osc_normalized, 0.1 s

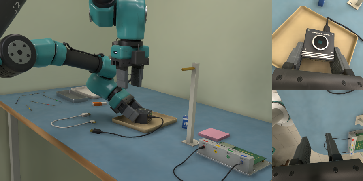R 607 -198 1001, 0 -1 -100, 90 -43 0, 36. L 853 -99 831, 14 -81 -56, -99 -17 0, 60. Camera -148 -612 1173, 87 45 -22, 47 -88 4

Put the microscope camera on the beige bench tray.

[0.000, 0.000, 0.000, 0.000, 0.000, 0.000, 0.24, 0.000, 0.000, 0.000, 0.000, 0.000, 0.000, -0.74]
